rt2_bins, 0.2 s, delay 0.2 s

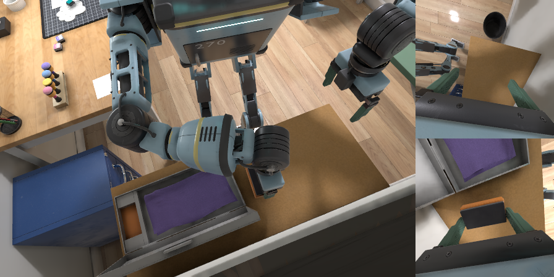R 515 23 66, 1 0 -100, -100 -10 -1, 89. L 374 250 173, 0 0 -100, 97 22 0, 110. Base. Camera 684 -78 717, -43 -4 -90, 14 98 -11

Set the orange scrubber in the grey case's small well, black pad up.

0 134 92 129 127 127 130 70 128 128 128 128 128 128 0 128 128 128
